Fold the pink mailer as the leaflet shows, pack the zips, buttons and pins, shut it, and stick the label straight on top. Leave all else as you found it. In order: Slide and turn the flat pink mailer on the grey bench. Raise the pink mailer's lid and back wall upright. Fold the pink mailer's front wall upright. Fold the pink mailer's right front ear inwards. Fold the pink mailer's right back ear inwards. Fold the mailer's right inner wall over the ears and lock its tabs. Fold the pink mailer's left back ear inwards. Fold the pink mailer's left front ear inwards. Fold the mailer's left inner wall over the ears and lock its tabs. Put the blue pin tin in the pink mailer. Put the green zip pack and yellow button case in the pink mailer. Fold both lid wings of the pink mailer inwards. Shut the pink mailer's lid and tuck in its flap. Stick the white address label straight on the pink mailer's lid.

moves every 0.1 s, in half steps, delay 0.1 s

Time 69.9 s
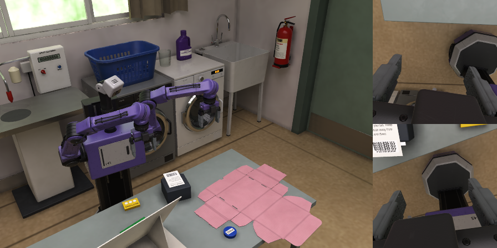C530 R440720573500600500412500453094e361693578 L522720639500600500412500453094e440683642

hold
R500498500 L500498500
R500492500e500492500 L500492500e500492500
R500484500e500484500 L500484500e500484500
R500474500e500472498 L500474500e500472500
R498464500e500464498 L498464500e500464500
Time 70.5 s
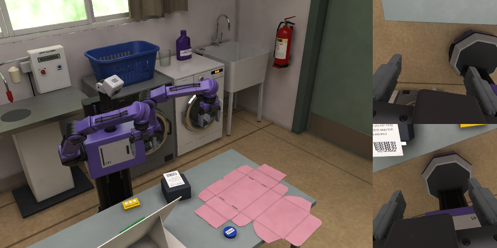C530 R440718573500600500412500453094e361692578 L522718638500600500412500453094e440682642

R500454500e500454500 L498454500e500454500
R500444500e500448502 L500444500e500448500
R500436500e503442505 L500436500e503442503
R500430500e504440507 L500432500e503440505
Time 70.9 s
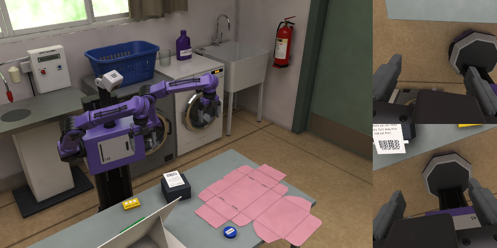C530 R440710573500600500412500453094e361686578 L522710638500600500412500453094e440675642

R500432500e503440505 L500434500e501440504
R500438500e500440502 L500438500e500442502
R500442500e500442500 L500442500e500442500
R500444500e498442500 L500442500e500442500
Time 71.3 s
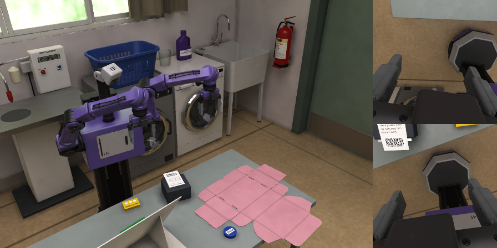C530 R440700573500600500412500453094e362676579 L522700639500600500412500453094e440666643

R500442500e500442500 L500442500e500442500
R498442500e500442500 L500440500e500442500
R498444500e500444498 L500444500e500444500
R500446500e500444498 L500446500e500444498
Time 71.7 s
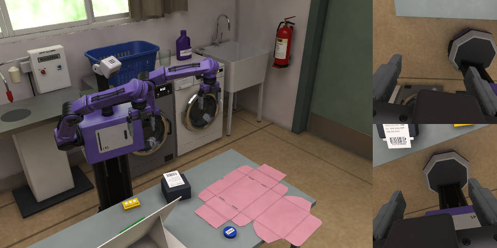C530 R440689573500600500412500453094e361664579 L522689639500600500412500453094e440654643

R500444500e500444500 L500444500e500444500
R500444500e500444500 L500444500e500444500
R500444500e500444500 L498444500e500444500
R500442500e500444500 L498442500e500444500
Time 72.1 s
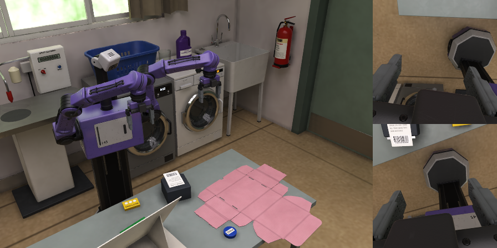C530 R440682573500600500412500453094e361658579 L522682638500600500412500453094e440648643

R500444500e500444500 L498444500e500444500
R500444500e500444500 L500444500e500444500
R500444500e500444500 L500444500e500444500
R500444500e500444500 L500444500e500444500
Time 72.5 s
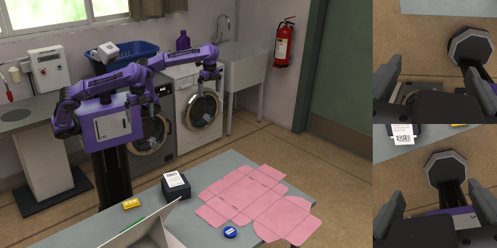C530 R440673573500600500412500453094e362649579 L522673639500600500412500453094e440639643

R500442500e500444500 L500442500e500444500
R498444500e498444498 L500444500e500444500
R498444500e500444500 L500444500e500444500
R500444500e500444500 L500444500e500444500
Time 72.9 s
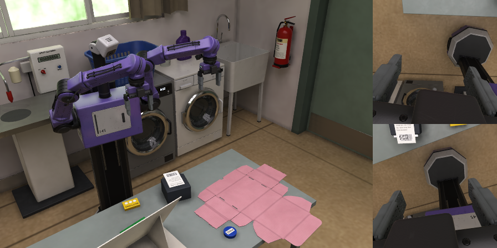C530 R440664573500600500412500453094e362640579 L522664639500600500412500453094e440630643

R500444500e500444500 L500444500e500444500
R500446500e500444500 L500444500e500444500
R500444500e500444500 L500444500e500444500
R500444500e500444500 L498444500e500444500
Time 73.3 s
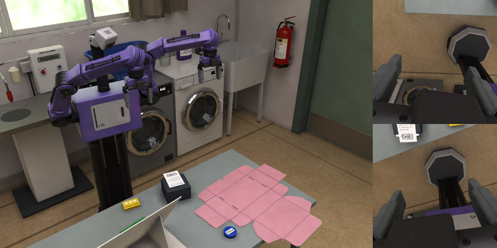C530 R440654573500600500412500453094e361629579 L522654639500600500412500453094e441618643

R500444500e500444498 L498446500e500444498
R500444500e500444500 L498444500e500444500
R500444500e500444500 L500444500e500444500
R500446500e498444498 L500446500e500444500
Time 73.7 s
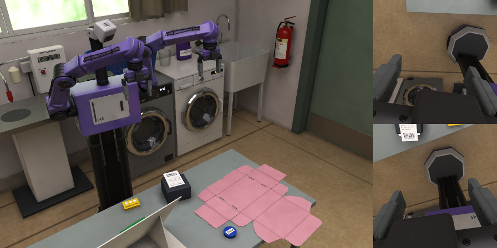C530 R440646573500600500412500453094e362622579 L522646639500600500412500453094e440612643

R498450500e497444495 L500450500e499444496
R498458500e494448491 L500458500e497448495
R498468498e496460493 L500466500e499460494
R500478498e497474497 L500478500e499474496
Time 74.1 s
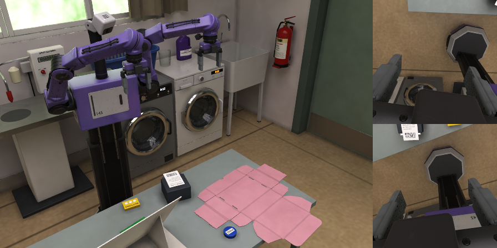C530 R440638573500600500412500453094e361611578 L522638639500600500412500453094e440601642

hold
L500494500
hold
hold
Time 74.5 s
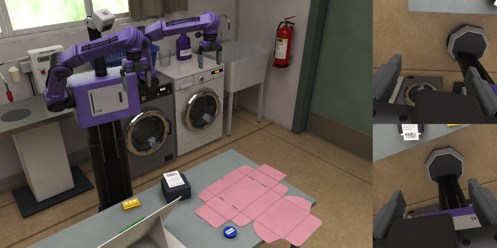C530 R440636572500600500412500453094e361610578 L522636639500600500412500453094e440600642

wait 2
L499500496500498500500
L500502492500496500500
L498506482500490502500e501496506
L497510470499486504500e502496510
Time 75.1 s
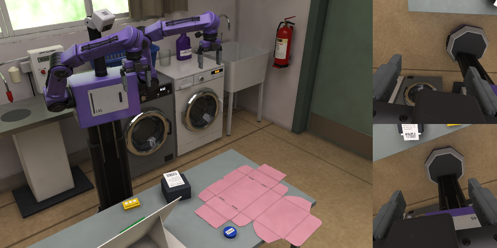C530 R440636572500600500412500453094e361610578 L522636638500600500412500452094e440600642

L495516458499478504500e505494513
L492524446501474506500e507494513
L489536433504470509500e513494513
L483556424511472512500e521496510
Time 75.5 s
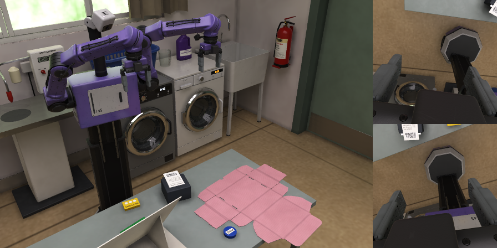C530 R440636572500600500412500453094e361610578 L521639632498600500418498443094e441599643

L476584421518478518500e532500505
L467616427530488522500e547506498
L458650440539506528500e561512490
L446678459549526534500e576522483
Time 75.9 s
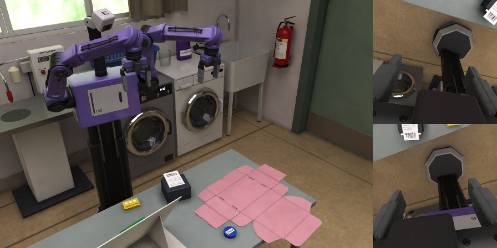C530 R440636572500600500412500453094e361610578 L518651621488599508426497432094e445599644

L433696476553546537500e589532476
L421702493554562541500e598542472
L408696502549576542500e603550473
L400682504538584543500e603558477
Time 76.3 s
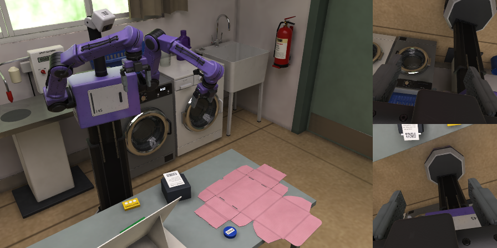C530 R440636572500600500412500453094e361610578 L508681615475588540415499448094e459603640

L396664501526590541500e600564481
L392644494511592541500e596570489
L392626483498592537500e591572496
L393608471484590536500e587576503
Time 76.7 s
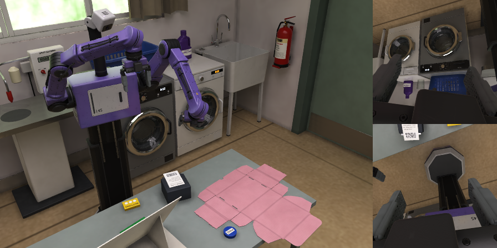C530 R440636572500600500412500453094e361610578 L492709616482572567402484491094e475613636

L396588456473586535500e584576510
L399568443462578531500e577574515
L405548431453570529500e570572521
L411528424446560526500e563568527
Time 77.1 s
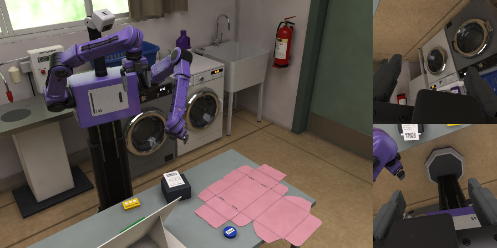C530 R440636572500600500412500453094e361610578 L475725610500577563415467540094e488626636

L420510418444552523500e556564530
L430494417443542521500e551560534
L443482421444534517500e542554533
L455474426448528514500e536546533
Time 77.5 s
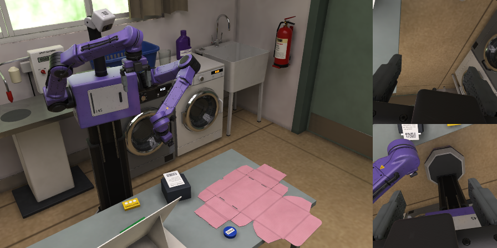C530 R440636572500600500412500453094e361610578 L461728597504594534439475575094e499638641

L465470434453522511500e529538530
L475468442459516507500e525532527
L482472455466512506500e519526522
L489478468476508503500e514520517
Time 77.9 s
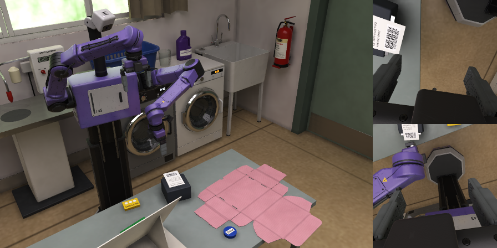C530 R440636572500600500412500453094e361610578 L455724587502599511449491586094e502643644

L493486479484504504500
L496492491492502502500
hold
hold
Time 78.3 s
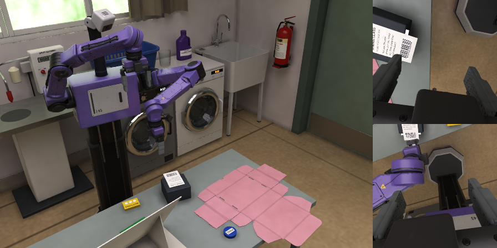C530 R440636572500600500412500453094e361610578 L454721583500600500452500588094e504645647

hold
L500500500
hold
R500500492496502499500
R500502480491506498500
R498502466483512496500
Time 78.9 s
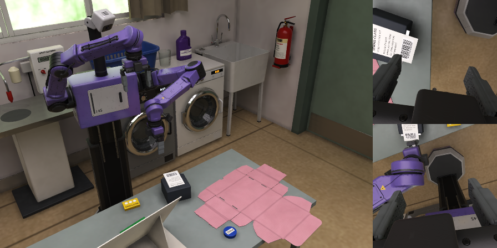C530 R440636572500600499412500453094e361610578 L454721583500600500452500588094e504645647

R499502449475516491500
R498500435469522489500
R498496418462526484500e471496482
R499492406454528478500e467496479
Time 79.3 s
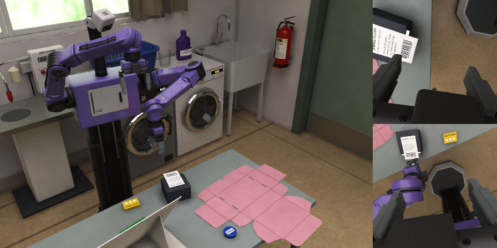C530 R440637564504599485408498462094e358609577 L454721583500600500452500588094e504645647

R501484395448530471500e460498476
R504472388443530464500e454498476
R506458388439528456500
R510442391437526449500
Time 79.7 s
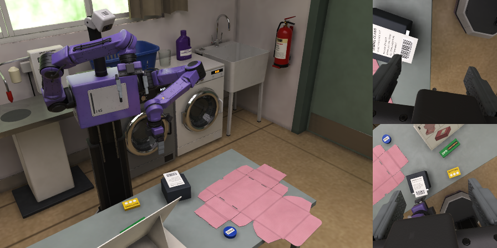C530 R440634547514589457403504478094e353609574 L454721583500600500452500588094e504645647

R514428400437520438500
R518414414437512430500
R522400436437500422500
R528386461438484418500e422510472
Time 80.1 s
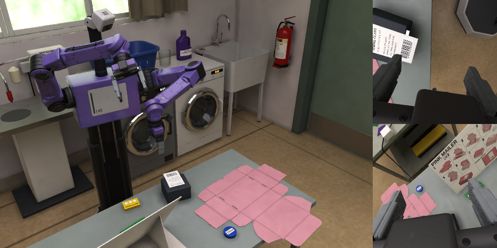C530 R442623531533561428406530483094e344609570 L454721583500600500452500588094e504645647

R536380488440466417500e424516470
R544382513441448427500e429526467
R554396529440436442500e444536459
R558418538436430461500e459544456
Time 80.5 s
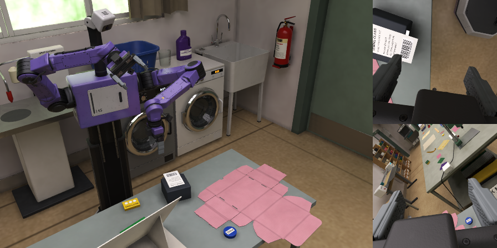C530 R448604528563514424431556453094e332611565 L454721583500600500452500588094e504645647

R560446546434428478500e471550453
R555480555432428491500e479554453
R547516563431428503500e481558453
R537554572432428515500e484560454
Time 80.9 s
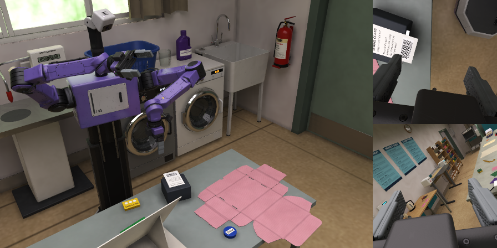C530 R458596536589480460468534412094e326620557 L454721583500600500452500588094e504645647

R524592570434430527500e483560459
R511630565437434537500
R497666552439440549500e484560465
R486698538446446559500e487556470
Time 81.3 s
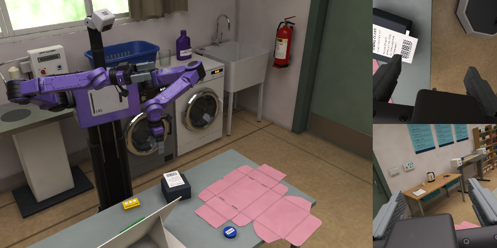C530 R461610546599487497497502400094e324627552 L454721583500600500452500588094e504645647

R476730520455454572500e494550475
R465762508466462584500e503544479 L500500500
R449780499474472596500e510538481
R422782501482480602500e511530485
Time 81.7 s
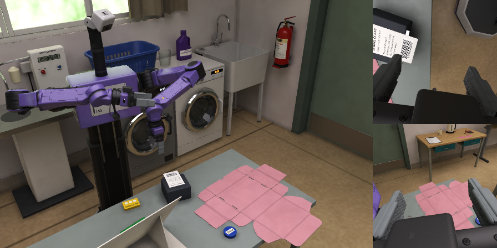C530 R458646550594527521526483405094e322636547 L454721583500600500452500588094e504645647

R393766508484486604500e506526488
R366738514484490600500e494520493
R348704516482492592500e487514497
R341670515478492585500e481512498
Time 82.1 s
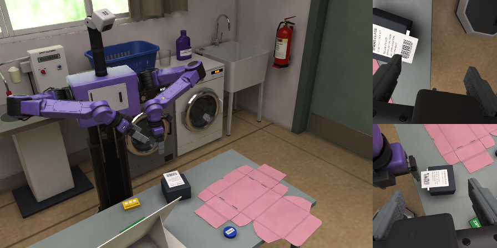C530 R441688552564573523541494409094e323641545 L454721583500600500452500588094e504645647

R344640510478492575500e479514499
R354612506476494567500e479514499
R367590501476494559500e481514498
R383570498477496550500e485508499
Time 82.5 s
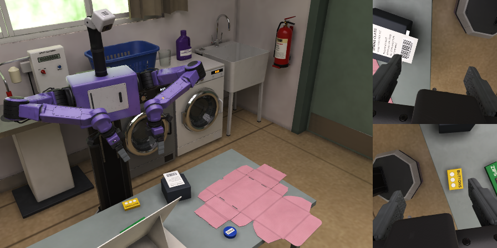C530 R414712553525596513545500411094e318644545 L454721583500600500452500588094e504645647

R400552494479496542500e488506501
R421538493483496533500e490504500
R437526494485496526500e490504500
R456516496490498519500
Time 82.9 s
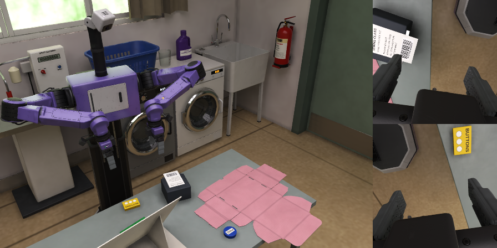C530 R401719552506600504547500412094e316645545 L454721583500600500452500588094e504645647

R473510498
hold
hold
hold
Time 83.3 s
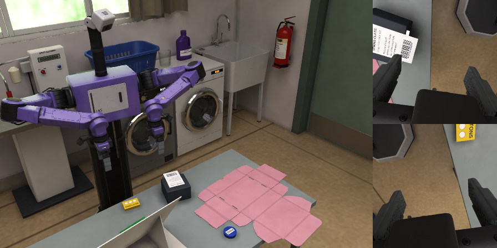C530 R397721552500600500547500412094e315645545 L454721583500600500452500588094e504645647

hold
B505500504
B516500513
B531501524
B543501534
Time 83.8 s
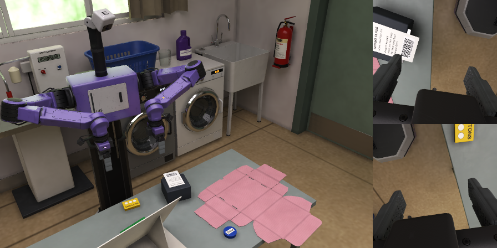C530 R399721551500600500549500413094e318645542 L455720582500600500451501587094e506645646

L510506492 B553502541
B558502545
R504500501 B560503546
R501498504 B556502544
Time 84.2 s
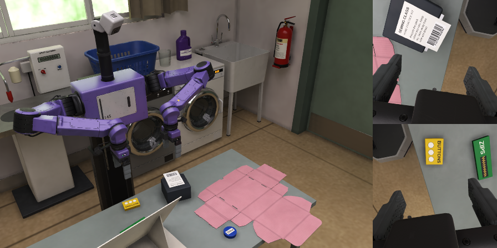C530 R423721534500600500558500419094e344645517 L476721573500600500441500581094e517645643

L499498504 B550502538
B540501530
B527501521
B513500510
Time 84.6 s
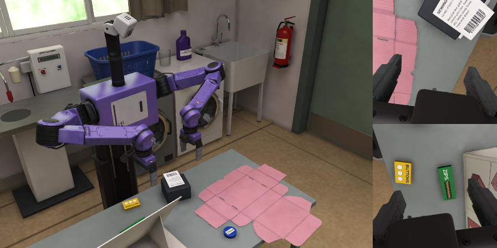C530 R450721522500600501568501426094e372645496 L498721566499600500432500573094e530645641

R491496504 L491496504 B505500507
B507500515
B514501529
R508502498 L508504498 B522501541
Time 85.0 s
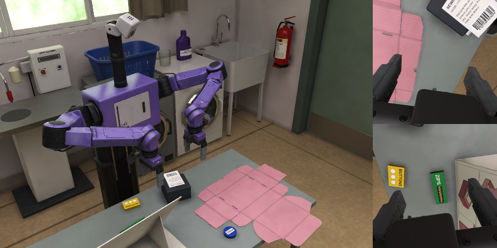C530 R456720522501600500571500430094e384645489 L501720568500600500429501570094e532645644

L514506497 B528502551
B533502560
B536502567
R499498504498498500500 B538503571
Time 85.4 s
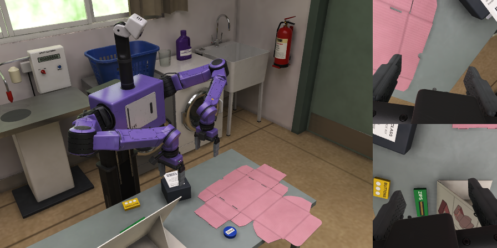C530 R479721522500600501580500440094e408645481 L517721574500600500419500559094e535645654

L498498502 B540503575
B540503574
R504502501500500500500 B539503572
B537503569
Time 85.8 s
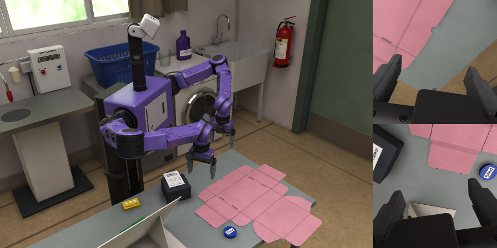C530 R511721530500600500592500460094e452645475 L537721589500600500408500540094e537645671

B534502562
R496498501 B529502552
R496498499 B523502543
B517501532
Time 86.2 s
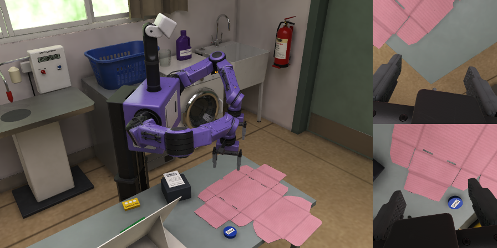C530 R538721542500600500598500478094e490645476 L551721606500600500402500522094e536645686

B510501519
R495498497 L495498497
hold
R495498497 L497498497
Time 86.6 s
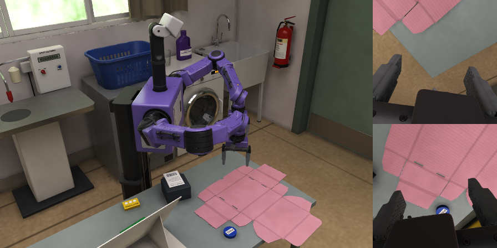C530 R546721547500600500599500485094e502645478 L556721611500600500401500515094e535645690

hold
hold
hold
hold
